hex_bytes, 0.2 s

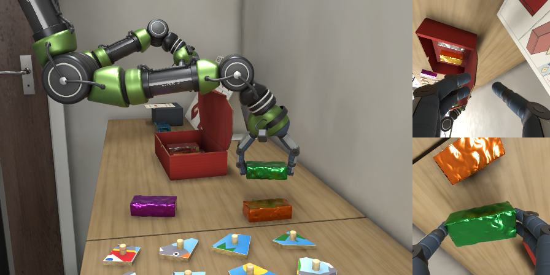R 140 316 910, 4 98 17, -98 0 20, 89, tips 0 -53 145, 12 52 147, -12 55 147. L -29 192 1386, 35 73 -59, 86 0 51, 31, tips 0 25 145, 12 -24 147, -12 -24 147. Base. Camera 394, 0 26 97, 100 0 0

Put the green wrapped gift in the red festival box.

79DA4D68784A794774690800800800800800800800800800800800800800800800C0B800800800800800800800800800800800800
